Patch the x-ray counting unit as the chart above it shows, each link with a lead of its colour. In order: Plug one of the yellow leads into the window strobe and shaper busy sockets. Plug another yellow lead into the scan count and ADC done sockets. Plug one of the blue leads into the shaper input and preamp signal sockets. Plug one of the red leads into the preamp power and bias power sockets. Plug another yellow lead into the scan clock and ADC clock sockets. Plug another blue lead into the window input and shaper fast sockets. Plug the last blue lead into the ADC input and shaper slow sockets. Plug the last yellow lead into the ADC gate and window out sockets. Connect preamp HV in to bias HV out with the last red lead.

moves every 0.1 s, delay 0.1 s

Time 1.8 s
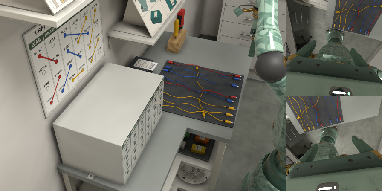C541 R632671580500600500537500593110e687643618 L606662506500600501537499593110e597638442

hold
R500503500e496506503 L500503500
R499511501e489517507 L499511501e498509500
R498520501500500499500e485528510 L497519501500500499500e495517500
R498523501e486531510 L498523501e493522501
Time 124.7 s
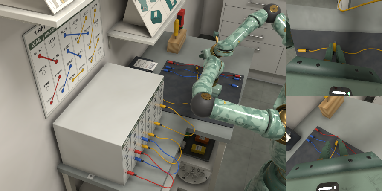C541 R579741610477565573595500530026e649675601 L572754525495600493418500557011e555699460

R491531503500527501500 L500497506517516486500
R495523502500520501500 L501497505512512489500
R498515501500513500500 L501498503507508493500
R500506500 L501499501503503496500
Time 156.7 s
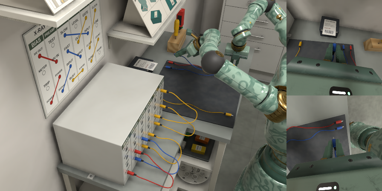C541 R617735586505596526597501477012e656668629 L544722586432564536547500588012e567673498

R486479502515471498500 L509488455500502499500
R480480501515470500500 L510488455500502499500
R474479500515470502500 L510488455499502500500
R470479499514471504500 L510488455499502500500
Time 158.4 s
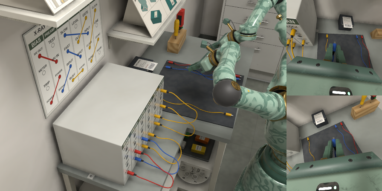C541 R581710585436565542555500584012e660653615 L554711542436564541554500584012e570671450

hold
R500500500
hold
hold
R501500500
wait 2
B500504502
B499512505
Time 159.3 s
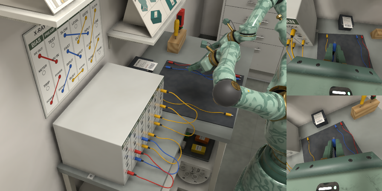C541 R581711585436565542555500584012e660653616 L554711542436564541554500584012e570671450

B498522508
B496530512
B496538515
B495544518
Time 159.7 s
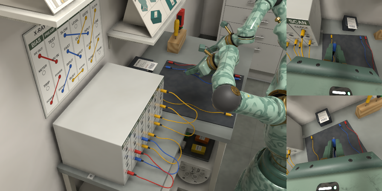C541 R576711576435565540553500585012e654653608 L549711532435564540552500585012e568671440

B494549519
B494554521
B494556522
B493557523
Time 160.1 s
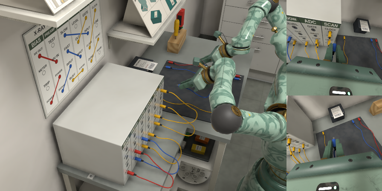C541 R562711548433565536547500588012e636653581 L538710502432564536547500588012e562671409

B493556523
B494554522
B495549519
B495543517
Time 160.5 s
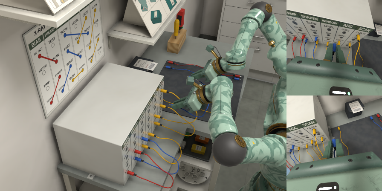C541 R550711518431565532541500591012e622653558 L529711471430564531541500591012e559671380

B496537515
B497529512
B498521508
B499512504
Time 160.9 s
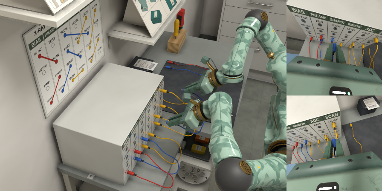C541 R544711500429565529538500593012e615653544 L525711452429564529537500593012e558671364

hold
hold
hold
hold
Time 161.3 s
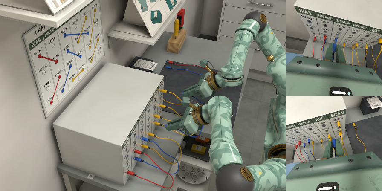C541 R543711498429565529537500593012e614653543 L524711450429564528537500593012e558671363

hold
hold
L501499500
hold
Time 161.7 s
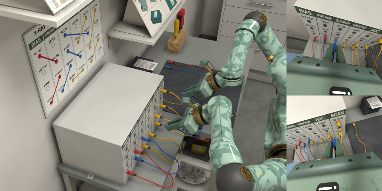C541 R543711498429565529537500593012e614653543 L524711450429564528537500593012e558671363

hold
R498503496 L498500494
R496507492 L495500486
R491515484 L489499474
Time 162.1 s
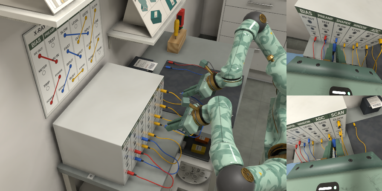C541 R542712497429565529537500593012e613653541 L523711448429564528537500593012e559672360

R487521478 L485499464
R483526471 L483500459e514533463
R481530468 L483500459e515534467
R480532468 L487499469
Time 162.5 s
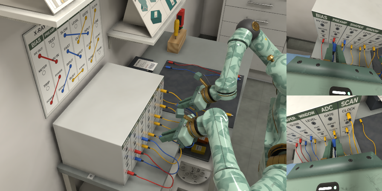C541 R535723486430565529538499593012e602659529 L516711432429564529537500593012e565685346

R480531470 L492499481
R480528476 L497499491
R480526482 L499499497
R480522493
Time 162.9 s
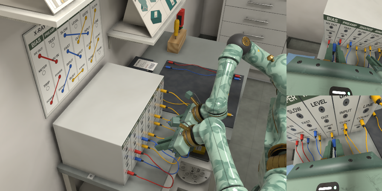C541 R528734476430565529538499593012e595666520 L514711427429564528537500593012e567688342

R479518501 L501499501
R480515506
R483512506
R489508505
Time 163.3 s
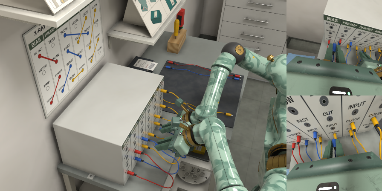C541 R518742476429565529538499593012e590675516 L514710427429564528537500593012e567688342

R494504503
R497502502
hold
hold
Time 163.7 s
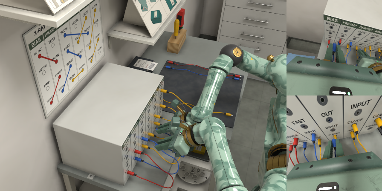C541 R516744477429565529537500593012e589676517 L514710427429564528537500593012e567688342

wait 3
R501499500
hold
hold
R500499499
hold
hold
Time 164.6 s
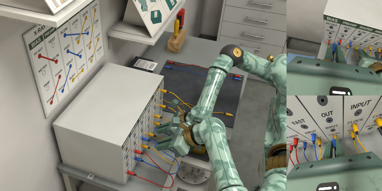C541 R516744477429565529537500593012e589676517 L514710427429564528537500593012e567688342

R499499501500500501500
R497498503
R493498505
R491497505500500501500
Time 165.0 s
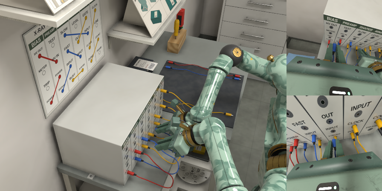C541 R515743478429564529537500593012e589677517 L514710427429564528537500593012e567688342

R490498505
R491498505
R492499504
R492499503
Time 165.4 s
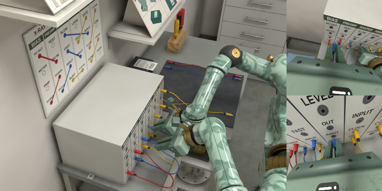C541 R511743480428563529537500593012e588678517 L514710427429564528537500593012e567688342

R492499503
R491500503
R491500503
R491500503
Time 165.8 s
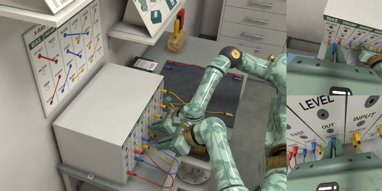C541 R509743481429564529538500593012e588679517 L515710427429564528537500593012e568688342

hold
hold
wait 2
R499499500
R502499499
